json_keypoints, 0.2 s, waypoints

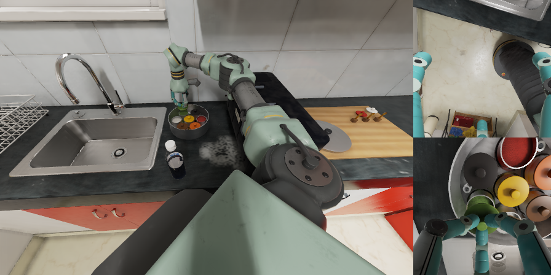R 599 -441 107, -1 0 -100, -27 96 0, 9, tips 0 -13 145, 11 6 145, -11 6 145. L 522 191 435, 0 0 -100, 0 -100 0, 142, tips 0 82 147, 71 -41 147, -71 -41 147. Base. Head -48 48. Camera 80 -60 544, 44 -50 -75, -74 -67 0
{"right": {"points": [599.6, -440.8, 227.5, 602.8, -455.3, 107.5, 595.0, -426.9, 107.5], "thumb": [0.0, -13.0, 145.0], "index": [11.1, 6.2, 145.5], "middle": [-11.0, 5.9, 145.4]}, "left": {"points": [522.2, 190.7, 554.9, 522.0, 109.8, 434.8, 521.9, 271.9, 435.0], "thumb": [0.0, 82.0, 146.6], "index": [71.1, -41.0, 146.5], "middle": [-71.1, -41.0, 146.5]}, "base": [0.0, 0.0, 0.000], "head": [-0.836, 0.837]}

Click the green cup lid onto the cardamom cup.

{"right": {"points": [600.6, -442.0, 223.7, 603.3, -452.3, 103.7, 598.0, -433.0, 103.6], "thumb": [0.0, 0.9, 137.1], "index": [-5.8, -3.8, 134.6], "middle": [5.0, -4.9, 134.4]}, "left": {"points": [521.3, 190.7, 555.2, 521.2, 109.7, 435.1, 521.2, 271.8, 435.2]}, "base": [0.6, 0.7, 0.000]}
